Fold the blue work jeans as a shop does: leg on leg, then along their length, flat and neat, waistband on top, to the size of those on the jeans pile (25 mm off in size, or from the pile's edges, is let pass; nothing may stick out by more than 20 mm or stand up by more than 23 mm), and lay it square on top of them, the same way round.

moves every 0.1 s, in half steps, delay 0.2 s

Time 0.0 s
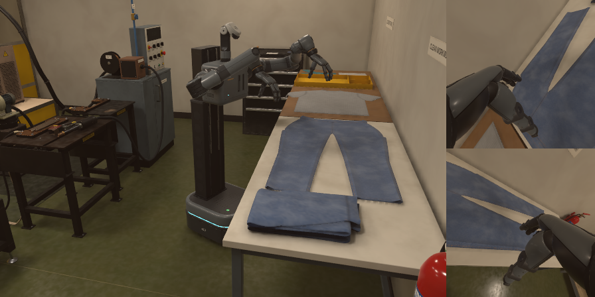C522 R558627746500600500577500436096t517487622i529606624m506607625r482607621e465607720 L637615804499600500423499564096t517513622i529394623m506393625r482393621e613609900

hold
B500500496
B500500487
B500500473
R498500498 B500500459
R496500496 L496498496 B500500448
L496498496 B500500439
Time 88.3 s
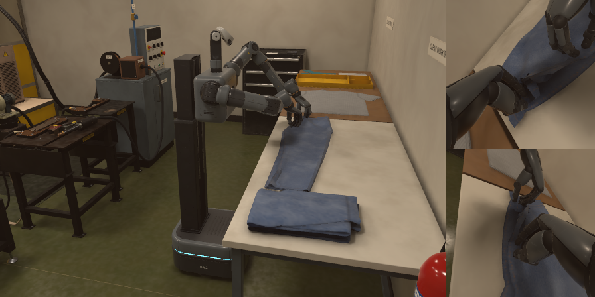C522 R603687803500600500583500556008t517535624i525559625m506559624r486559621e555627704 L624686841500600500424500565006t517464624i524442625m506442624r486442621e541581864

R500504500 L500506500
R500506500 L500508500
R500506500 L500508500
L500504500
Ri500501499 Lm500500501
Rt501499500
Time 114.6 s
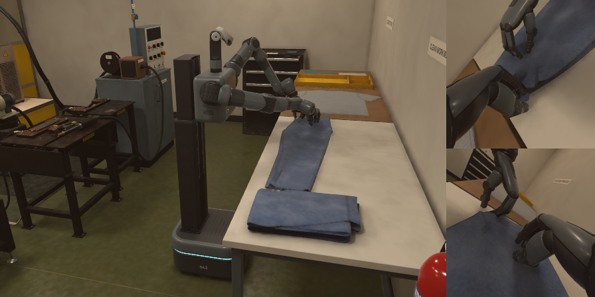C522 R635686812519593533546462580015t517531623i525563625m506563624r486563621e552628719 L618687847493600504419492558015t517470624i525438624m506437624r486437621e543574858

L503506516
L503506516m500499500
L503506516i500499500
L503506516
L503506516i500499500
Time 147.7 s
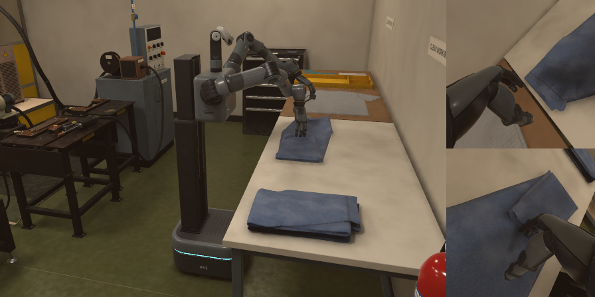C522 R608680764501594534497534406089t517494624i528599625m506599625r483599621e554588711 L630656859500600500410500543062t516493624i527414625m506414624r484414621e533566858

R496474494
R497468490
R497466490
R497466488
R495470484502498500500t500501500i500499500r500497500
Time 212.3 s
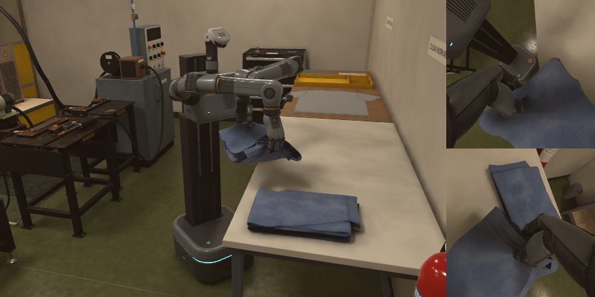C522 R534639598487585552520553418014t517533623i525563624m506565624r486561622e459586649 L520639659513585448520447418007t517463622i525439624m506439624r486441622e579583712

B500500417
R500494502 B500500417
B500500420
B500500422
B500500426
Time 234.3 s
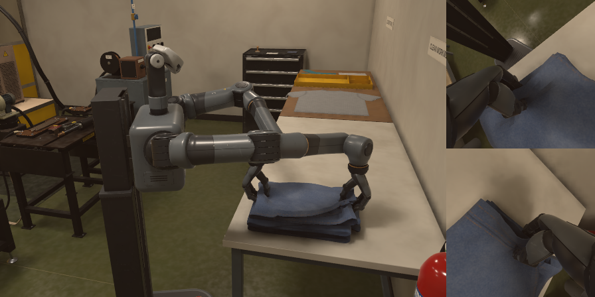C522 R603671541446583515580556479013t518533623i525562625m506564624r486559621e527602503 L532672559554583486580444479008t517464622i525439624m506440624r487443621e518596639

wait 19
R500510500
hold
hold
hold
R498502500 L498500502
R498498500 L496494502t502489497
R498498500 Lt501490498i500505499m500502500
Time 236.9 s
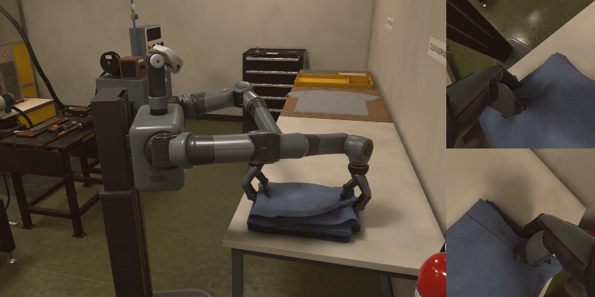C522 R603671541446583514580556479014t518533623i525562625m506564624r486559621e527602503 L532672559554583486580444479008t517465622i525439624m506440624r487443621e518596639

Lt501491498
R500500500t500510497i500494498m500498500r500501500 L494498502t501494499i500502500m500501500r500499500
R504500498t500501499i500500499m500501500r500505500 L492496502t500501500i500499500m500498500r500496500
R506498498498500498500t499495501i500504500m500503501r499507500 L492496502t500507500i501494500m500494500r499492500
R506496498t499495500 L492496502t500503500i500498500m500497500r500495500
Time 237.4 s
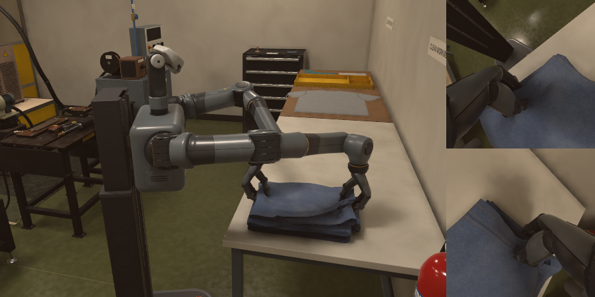C522 R603670541446583514580556479014t518532623i525563625m506564624r486560621e527601503 L532671559554583486580444479010t517466623i525439624m506439624r486442621e518596640

R506496498500500498500t499493500i501506500m500505500r499506500 L494496502500500498500t500507499i501493500m500494500r499492500
R506496498500500498500t500496500i500503500m500503500r500503500 L494496502t500504500i500497500m500498500r500497500
R506496496t500493500i501507500m500505500r499506500 L494496502t500509500i501493500m500493500r499493500
R506496498500500498500t500495500i500503500m500502500r500503500 L494496502t500503500i500498500m500497500r500497500
R506496498500500498500t500494500i500504500m500505500r499506500 L494496502t500506500i501494500m500493500r499493500
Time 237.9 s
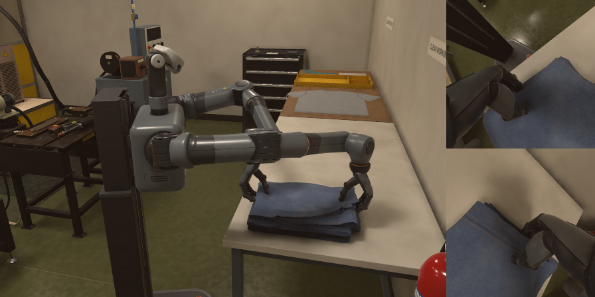C522 R605670540447584514581554479030t517523624i526570625m506570625r485569621e527601505 L530670560555583486580444479026t517475623i525432624m506433624r486432621e517595640

R506496498500500498500t500499500i500501500m500502500r500503500 L494496502t500501500i500498500m500497500r500497500
R506496498498500498500t500497500i500505500m500505500r500505500 L494496502t500506500i501494500m500494500r499494500
R506498498498500498500t500499500i500502500m500502500r500502500 L492496502t500502500i500497500m500498500r500498500
R506498500500500498500t500495500i501505500m500506500r499506500 L492496504t500506500i501494500m500494500r499494500
R506496500500500498500t500498500i500502500m500502500r500502500 L494496504t500502500i500498500m500498500r500498500
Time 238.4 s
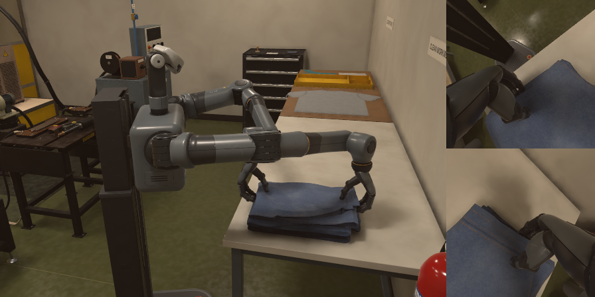C522 R607669539449585513582553478042t517517624i526576625m506576625r485576621e527601506 L528669560554583486580444479041t517482623i526425624m506424624r485424621e517594641

R506496498t500494500i501506500m500506500r499506500 L494496502t500507500i501494500m500494500r499494500
R508496498500500498500t500498500i500502500m500501500r500501500 L494496502t500502500i500498500m500498500r500498500
R510498499498500496500t500495500i500504500m500504500r500504500 L492498502t500505500i500495500m500495500r500495499
R512500497498500494500t500498500i500502500m500502500r500502500 L490498503t500502500i500498500m500498500r500498499
R512498497498500492500t500496500i500503500m500504500r500504500 L490498503t500504500i500497500m500497500r500497500
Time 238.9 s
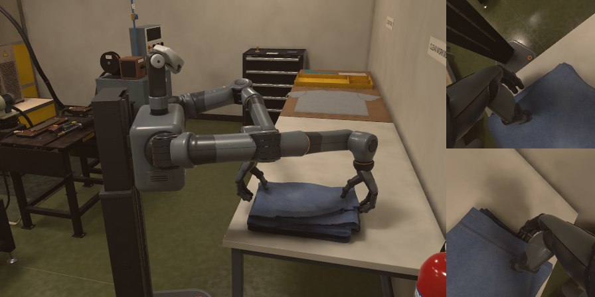C522 R609668539450586513583551478053t517512624i527582625m506581625r484582621e527602507 L526668561555583486580444479053t516488623i527419624m506419624r484418621e517593642

R512498495498500492500t500498500m500502500r500502500 L490498501t500502500
R514500495498500492500t500497500i500502500m500502500r500502500e498492502 L490498501t500502500i500498500m500497500r500498500
R512500497498500492500i500502500 L490500503i500498500m500498500r500498500
R508498500m500501500
hold
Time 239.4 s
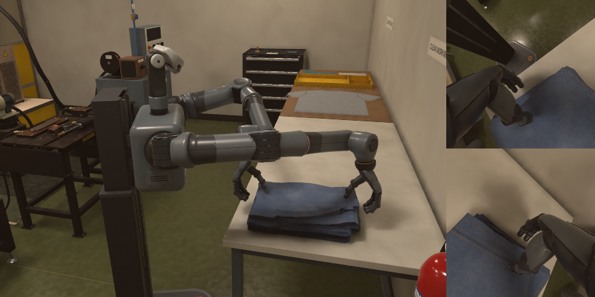C522 R613668538456589512586545477061t516508624i527585625m506585625r484585621e527601507 L524667562555583486580444479060t516492623i527415624m506414624r484415621e516593642

hold
hold
R498500498
R498498498t500498500i500502500m500502500r500502500 L498498500t500502500i500498500m500498500r500498500
R498490498 L498490500
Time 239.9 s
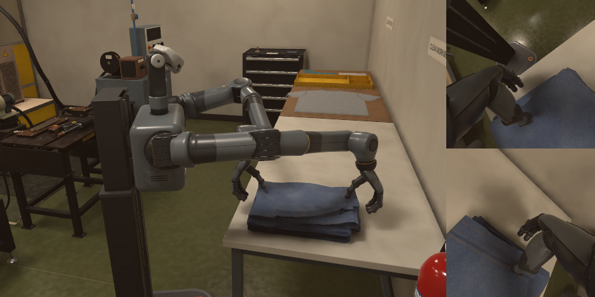C522 R613668538458590511587544477062t516507624i527586625m506586625r484586621e527601507 L523668562554583486580444479062t516492623i527414624m506414624r484414621e516593642

R498482498t500498500i500502500m500503500r500503500 L498482500500502502500t501503500
R496474498500502500500t501498500i500502500r500503500 L498478500t501503500i500498500m500498500r500498500
R494470496t501497500i500503500m500503500r500503500 L498474502
R494468494t500497500m500503500r500503500 L498470502502500502500t500503500i500497500m500497500r500497500
R492468492t500497500i500502500m500503500 L500466500502502502500
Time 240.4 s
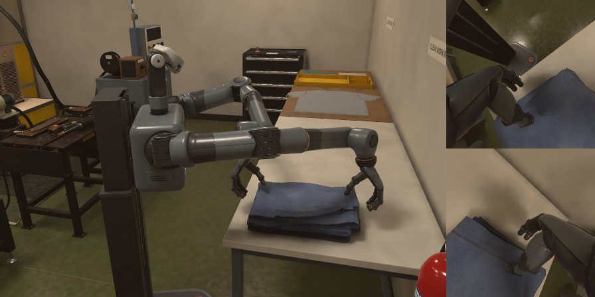C522 R612663537458590512587544477069t517504624i527589625m506589625r484590621e526598505 L523663562554583485580444478068t517496624i527411625m506411624r484411621e516591643

R489468485500502500500t500497500i500503500m500503500r500502500 L502464500502504502500t500504500i500496500m500496500r500496500
R483468479500504502500t500497500i500503500m500503500r500503500 L504462500500506502500t500502500i500498500m500498500r500498500
R476464467500504502500t500497500i500503500 L506458502500506502500t500504500i500496500m500496500r500496500
R471462454500504502500t500497500i500503500m500503500r500503500 L510454503502506502500i500498500m500498500r500498500
R465462444500504502500r500503500 L510452503502508502500t500504500i500496500m500496500r500496500
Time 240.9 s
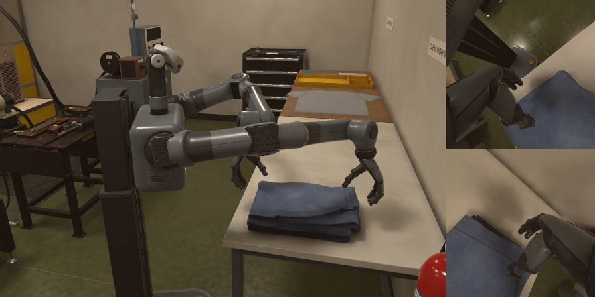C522 R609654532458590513586544475078t517499624i528594625m506594625r483594621e524592497 L523653562551584484581446475077t517500624i528407625m506406624r483406621e514587644

R461462440500504502500t500497500i500503500m500503500r500503500e465466442 L512452501502508502500t500502500i500498500r500498500
R460462438502504502500m500503500r500503500e461468442 L514456501502506502500t500504500i500496500m500496500r500496500e492478500
R460462436t500497500i500503500m500503500r500503500e459476442 L514458503500506502500t500502500i500498500r500498500
R460466438500502504500m500503500e461480450 L512462505502508502500t500504500i500496500m500496500r500496500
R463470442500504504500t500497500i500503500m500503500r500503500 L510470503502506502500
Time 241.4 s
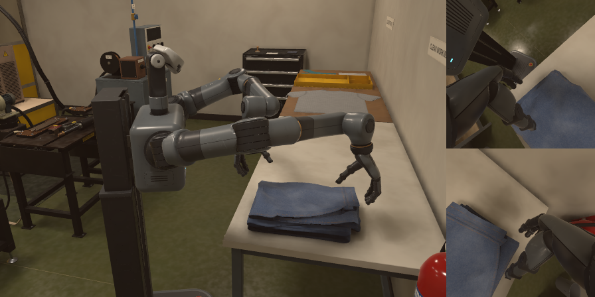C522 R598643516457589515585545472087t517495624i528598625m506598625r483598622e514584480 L527640563548586481580449469088t517506624i528401625m506401624r483401621e512582645

R467474448500504502500 L506484500500504502500
R472480456500504502500 L502496500
R483488475m500501500
hold
hold
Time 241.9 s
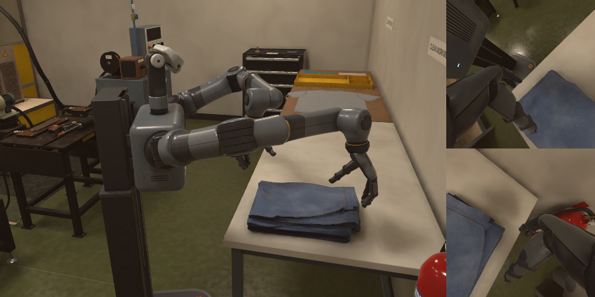C522 R590637503457589516583546469093t516492623i529601625m506601625r483601622e505581471 L528636563546587480579450466093t517508623i529398625m506398624r483399621e512581645

hold
R500500500
hold
R500500498 L498498498
R500500498
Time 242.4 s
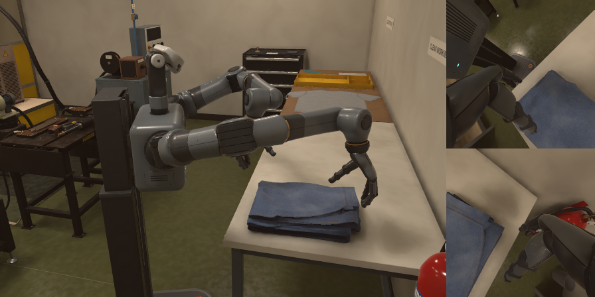C522 R590637503456588516583547469093t516492623i529601625m506602625r483601622e505581471 L528636563546586480579450466093t517508623i529398625m506398624r483399621e512581645

R500500498 L500500498
hold
hold
hold
R497506524500498500500 L510506499502498500500
R495510548 L522512495502494502500
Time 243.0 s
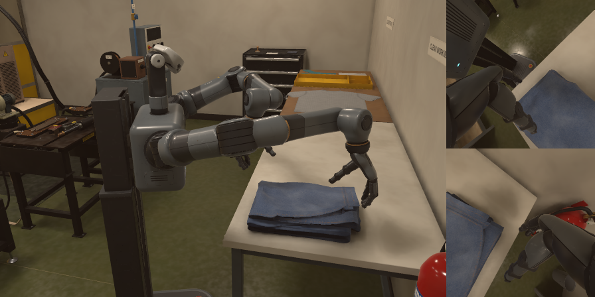C522 R590637503456588516583547469093t516492623i529601625m506602625r483601622e505581471 L528636563546586480579450466093t517508623i529398625m506398624r483399621e512581644

R494514562500496498500 L531518492500494504500
R494516568500496498500 L535520492500494504500
R494518572500496498500e519494525 L537520492502494502500
R494520572500496498500 L535522492502494502500
R494520570500496498500 L535524492500494502500
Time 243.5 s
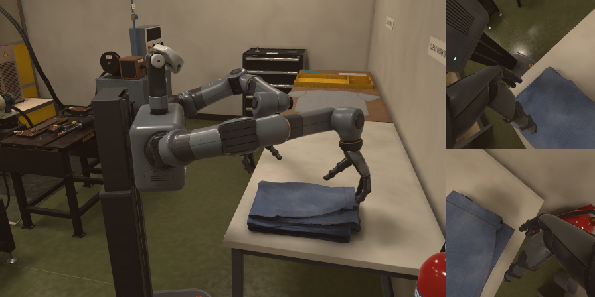C522 R589641517457589515584546472093t516492623i529601625m506602625r483601622e509581475 L535640561545588483582452469093t517508623i529398625m506398624r483399621e515584640

R494522566498496500500 L533524492500494502500
R495520558500496500500 L531524492500494502500
R495520550500496498500 L525524491502494502500
R496520538 L516522495502494502500
R497520526500496498500 L510522497500494502500
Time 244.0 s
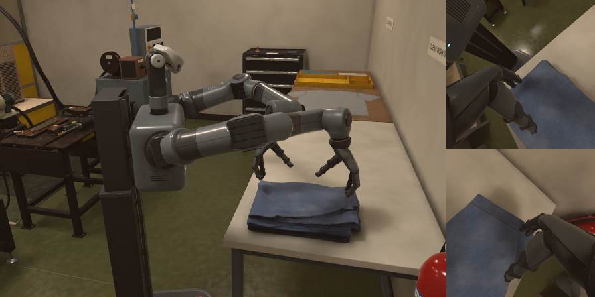C522 R588647535457589513586545475093t516492623i529601625m506602625r483601622e514582482 L544647559543589486585455474093t517508623i529398625m506398624r483399621e517588635

R499520514 L504522498
R502522506 L500520500
R502522502e504502504 L498522500
R502522502 L498522500
R502520502 L498520500
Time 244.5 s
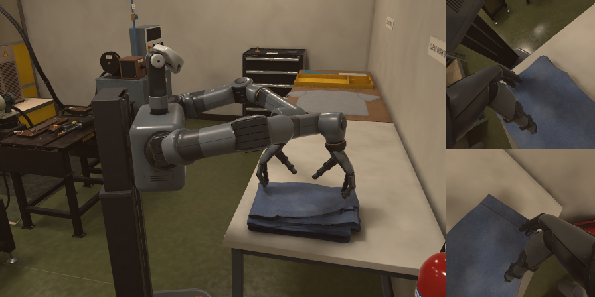C522 R587653540458590511587544476093t516492623i529601625m506602625r483601622e516584484 L546653558542590488587456476093t517508623i529398625m506398624r483399621e518591634

R502522500 L498520502
R502520500 L498520502
R502518502 L496518502
R502514502 L496514502
R502512500 L496510502
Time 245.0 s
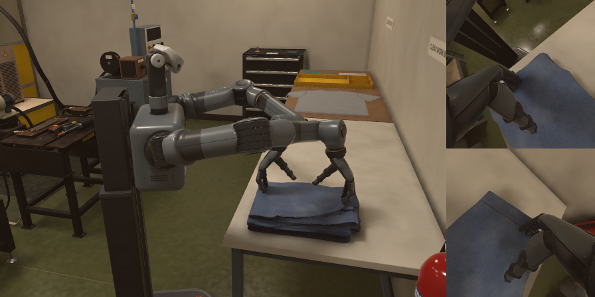C522 R588658540458590511587544476093t516492623i529601625m506602625r483601622e517586484 L545659558542590488587456476093t517508623i529398625m506398624r483399621e518594634

hold
L500502500
hold
hold
R500502500 L498502500
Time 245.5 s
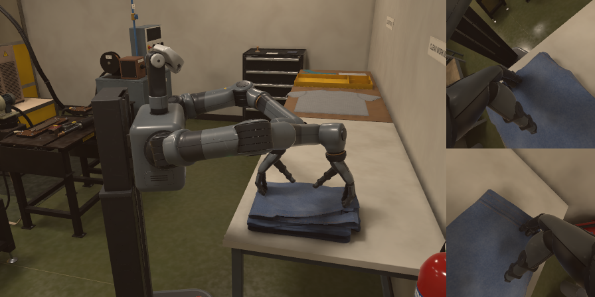C522 R588660540458590511587544476093t516492623i529601625m506602625r483601622e517587485 L545661559542590488587456476093t517508623i529398625m506398624r483399621e518594635

R502504500 L498504500
R502508500 L498506502
R502508500 L498506502
R500506498 L498506502
R500504498 L496506500r500499499
L498504500
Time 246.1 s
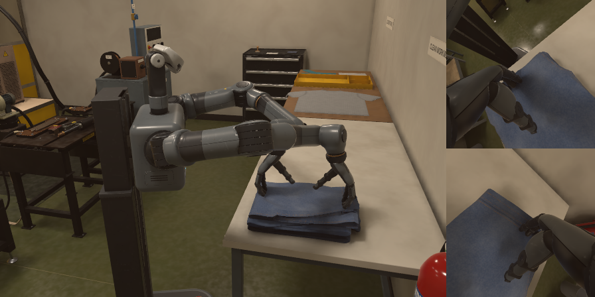C522 R589662540458590511587544476093t516492623i529601625m506602625r483601622e518588485 L544662559542590488587456476093t517508623i529399625m506398624r483399621e518595635

R500502500
L500500500r500498500
hold
R500500498m500501499
hold
Rr500501499
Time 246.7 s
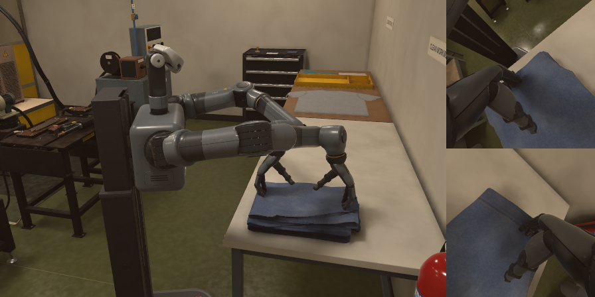C522 R589662540458590511587544476093t516492623i529601625m506601625r483601622e518588485 L544663559542590488587456476093t517508623i529399625m506398624r482398621e518595635

L500500502
hold
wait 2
R502502500m500502501 L498504500
R502506500i500501500 L498506500
R502506500 L496506502
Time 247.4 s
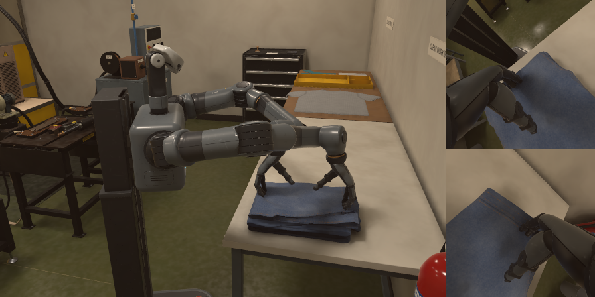C522 R589662540458590511587544476093t516492623i529601625m506601624r482602621e518588485 L544663559542590488587456476093t517508623i529399625m506398624r482398621e518595635

R502506498 L496504502r500498500
R504504498i500501499 L496504502
R504504500 L494502502i500499500m500499500
R506502500m500502499 L492502502
R506502500i500504498m500503499r500500501 L492500502r500499499
